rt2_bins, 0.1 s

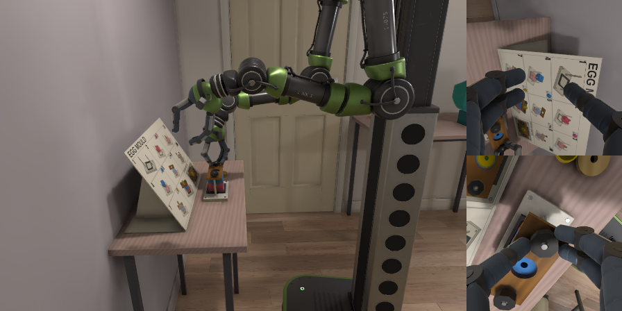R 511 -74 912, 0 0 -100, -71 -71 0, 25, tips 0 -22 145, 12 19 146, -12 22 146. L 508 268 1128, 55 4 -83, 83 -3 55, 39, tips 0 29 146, 12 -27 147, -12 -27 147. Camera 243 1057 1362, 16 -92 -35, -99 -16 -4

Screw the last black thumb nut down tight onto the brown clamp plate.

0 128 128 128 128 128 127 242 128 130 128 128 127 128 128 127 128 128 128 128 128 128 128 176 128 128 128 128 128 128 128 128 128
